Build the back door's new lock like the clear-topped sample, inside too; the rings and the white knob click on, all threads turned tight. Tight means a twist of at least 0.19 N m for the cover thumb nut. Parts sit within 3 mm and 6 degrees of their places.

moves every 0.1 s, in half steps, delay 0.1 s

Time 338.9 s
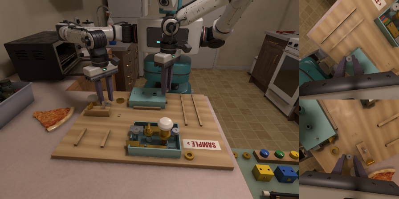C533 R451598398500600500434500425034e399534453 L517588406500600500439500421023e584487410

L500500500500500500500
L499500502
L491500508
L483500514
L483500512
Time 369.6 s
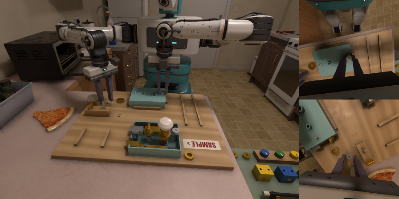C533 R451599398500600500434500425034e399534453 L514592409500600500597500476023e586522390

L502500501500606500500
L502500501500568500500
hold
hold
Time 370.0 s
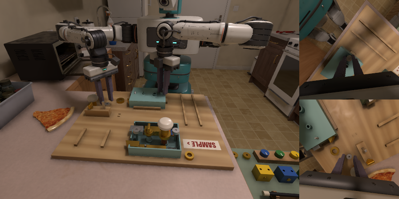C533 R451598398500600500434500425034e399534453 L514592409500600500567500425022e586526389

hold
R500506500 L500500500500502500510
R500512500 L500500500500502500506
R500516500
R500516500
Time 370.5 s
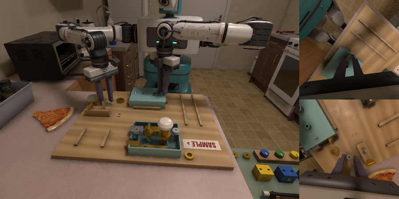C533 R451600398500600500434500425034e399535453 L514592409500600500566500425021e587526389

R500514500
R500510500
hold
hold
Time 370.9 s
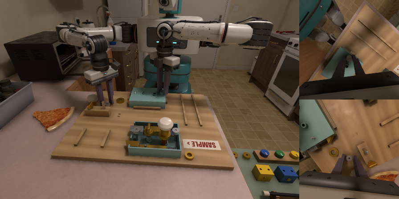C533 R451603398500600500434500425034e399536452 L514592409500600500566500425027e587526389

R500500500498500499483
hold
hold
hold
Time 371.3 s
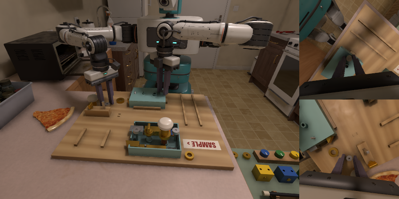C533 R451603398500600500434500425026e399536453 L514592409500600500566500425027e586526389

hold
hold
R504486501500486500493 L500486500
R511474506500468500504 L502470494500498500500
R520470511500442500500 L505460468500478500500
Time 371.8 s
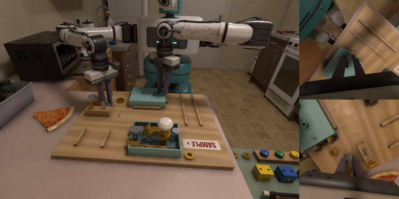C533 R451602398500600500437500422023e399536453 L514591409500600500566500425027e587525390

R526474516502420501500e508486491 L512458438500456500500e525476508
R531476515502410501500e509486489 L516460415500438500500e529474509
R531478515500408500500e510490488 L520462400500430500511
R530482517500406500500e505498491 L521466396500426500500
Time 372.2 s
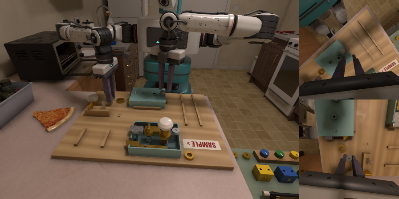C533 R456596401500600500486500401023e400533451 L516582397500600500585500447027e591521391

R527484517500406500500e509494489 L521472393500424500500
R530486517501408498500 L521476393498422499500
R530488517501408498500 L521480393498422499500
R529488516500408500500 L521486390498422499500e480492499
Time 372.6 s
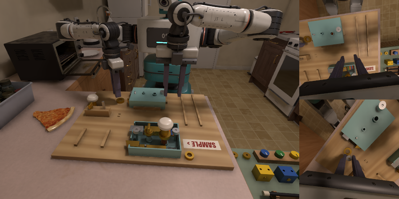C533 R462593404500600500546500411023e402532449 L520577377500600501600500494038e593519392

R530488517500408500500 L521494390498422499500e471496497
R530488517500408500500 L521506390498422499500e461502497
R530490517500408500500 L519520392498424499500
R529492516501408498500 L517540400497430500500
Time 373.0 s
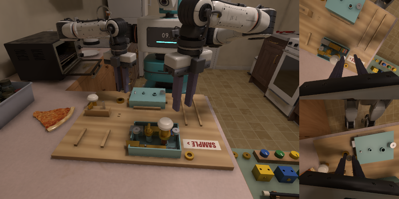C533 R469590408500600500592500462023e405532445 L525574353500600501586499552038e587518391

R529492516501408498500 L516562415496438499500
R529494516500410500500e514500483 L511582439497458497500
R527498514500418500500e513498485 L504590467498478499500
R520502511500438500500 L499578486497492500500
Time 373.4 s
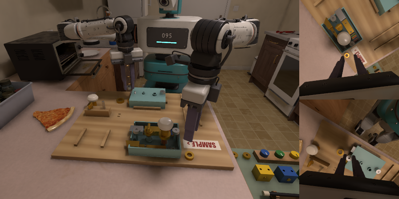C533 R476588412500600500593500538023e408532441 L529586332500600501548499588038e576526390

R512504507500460500500 L498556496
R506504505500482500500 L498528499
hold
R500500500500500500500 L499500502500500500500
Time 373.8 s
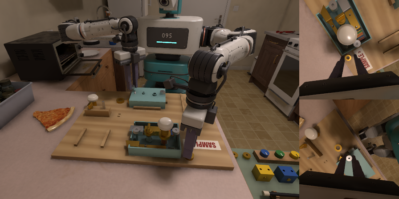C533 R479588414500600500576500565023e409533439 L529598331500600500545500589038e576532389

hold
R501500498 L500500500
R508500491
R515500481
R515502481
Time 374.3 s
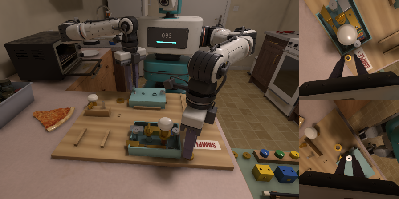C533 R479589413500600500575500566023e410533439 L529599331500600500545500589038e577532389

R510502488500500500500
R504504495
R501506498
R500508500
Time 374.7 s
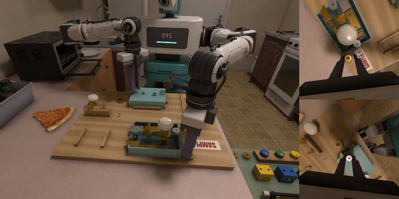C533 R482589410500600500575500566023e413533436 L529599331500600500545500589038e576532389

R500510500
R500514500
R500514500
R500508500
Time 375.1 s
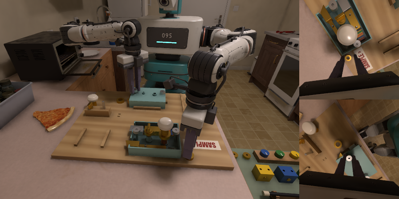C533 R482591410500600500575500566023e412534436 L529599331500600500545500589038e576532389

hold
hold
R500502500500546500500
R500502500500592500500e497490503
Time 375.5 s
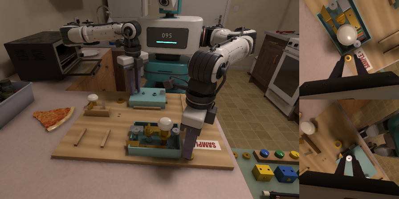C533 R482592410500600500578500563023e412535436 L529599331500600500545500589038e576532389

R500502500500608500500
R500502500500610500500
R500502500500610500500e500488503
R500502500500610500500
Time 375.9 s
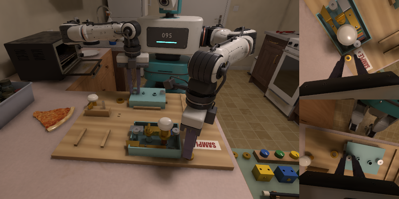C533 R482592410500600501599500487023e412533437 L529599331500600500545500589038e576532389

R500502500500610500500
R501502498500610500500e500484503
R501502498498610499500
R501502498498610499500
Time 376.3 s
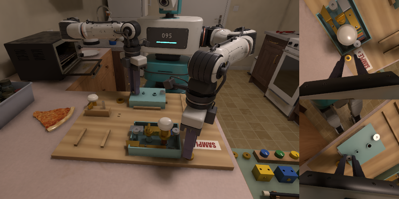C533 R482592410500600500558500418023e412530437 L529599331500600500545500589038e576532389

R501502498500610500500
R501502498500610500500e500484503
R501502498500610500500
R501502498500610500500
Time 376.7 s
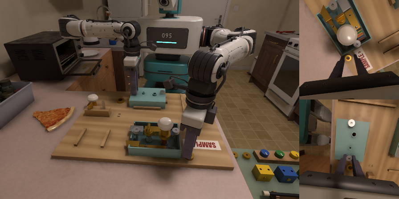C533 R482592410500600500489500401023e412528438 L529599331500600500545500589038e576532389

R501502498498610499500
R501502498498610499500e502482504
R501502498500610500500
R501502498500608500500
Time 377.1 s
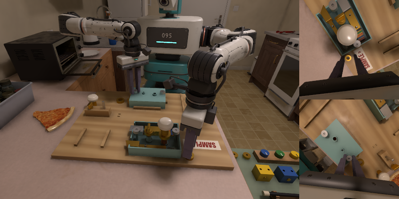C533 R482592410500600499414500449023e412525439 L529599331500600500545500589038e576532389

R501502498500608500500
R501502498500610500500e503482503
R500500497500610500500
R500500497500610500500
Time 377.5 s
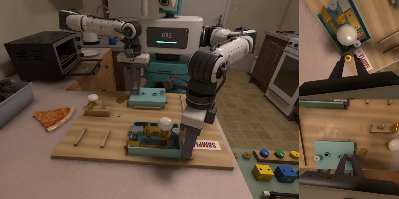C533 R482592410499600500404500529023e413521439 L529599331500600500545500589038e576532389

R500500497498610499500e503482505
R498500499500610500500
R500500500500610500500
R500500500499604502510
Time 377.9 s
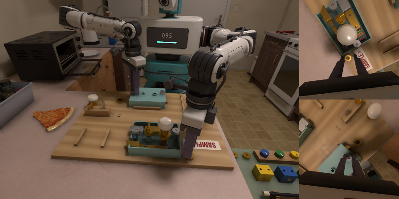C533 R482592410500600500456499590023e414518440 L529599331500600500545500589038e576532389

R498500499499570502505
R497500500500534500500e502490504
R499500502500512500500
R500500500500504500500
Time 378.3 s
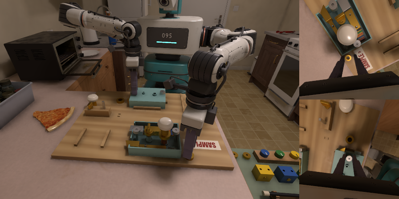C533 R481593410499600500499500600028e414515440 L529599331500600500545500589038e576532389

hold
hold
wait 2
R500500500500452500500
R500500500500406500500
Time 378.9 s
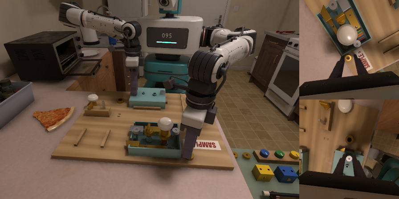C533 R482592410499600500496500600028e414515440 L529599331500600500545500589038e576532389

R500500500500390500500e495516496
R500500500500390500500
R500500500500390500500 L500500500
R500502500500390500500e497516497
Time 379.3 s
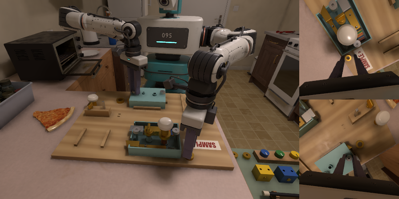C533 R482592410499600500424500565028e413519440 L529599331500600500545500589038e576532389

R500502500500388500500
R500500500500388500500
R500500500500388500500e500512497
R500500500499390502500
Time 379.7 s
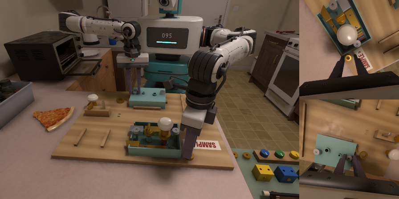C533 R482593410500600499401500487028e412523439 L529599331500600500545500589038e576532389

R500500500499390502500
R500500500500388500500
R500500500500388500500e500514497
R500500500502390501500
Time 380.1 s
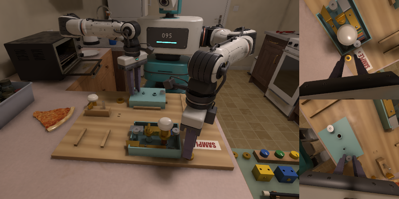C533 R482593410501600499443500418028e412526439 L529599331500600500545500589038e576532389

R502500501500390500500
R500500500500388500500e498510499
R500500500500388500500
R500500500500390500500
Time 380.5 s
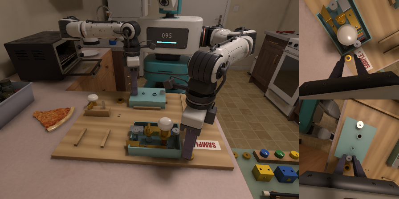C533 R482592410501600500523500403028e411529438 L529599331500600500545500589038e576532389

R500500500500390500500e500512497
R500500500500390500500
R500502500500388500500e498508499
R500500500498388499500
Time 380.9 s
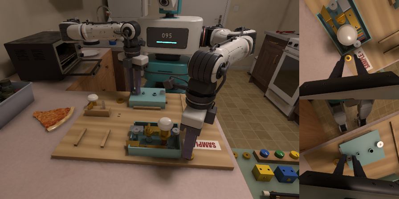C533 R482593410501600501587500451028e412532437 L529599331500600500545500589038e576532389

R500498500498390499500
R500500500500390500500
R500502500500388500500e503506497
R500500500500394500490
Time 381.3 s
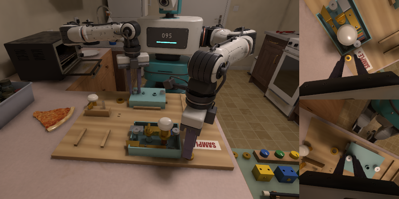C533 R482593410500600501595499532028e412534437 L529599331500600500545500589038e576532389

R500500500500428500500
R500500500500466500500
R500500500500488500500
hold
